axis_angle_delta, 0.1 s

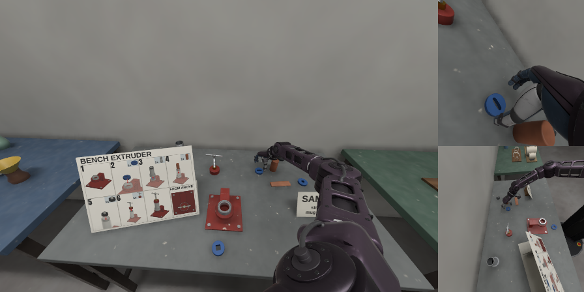R 467 -581 52, 0 0 -100, 97 -24 0, 62, tips 13 2 105, 20 77 106, 5 76 105, -8 34 56, -18 33 50. Base. Camera 121 -55 617, 65 -47 -59, -58 -81 0

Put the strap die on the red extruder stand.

position: 0.0 0.0 -1.4; gripper: 5.0; thumb: 0.0 1.0 0.0; index: 0.0 -0.5 0.0; middle: 0.0 -0.6 -0.1; ring: 0.0 0.0 -0.1; little: 0.0 0.0 -0.1
base: 0.0 0.0 0.0
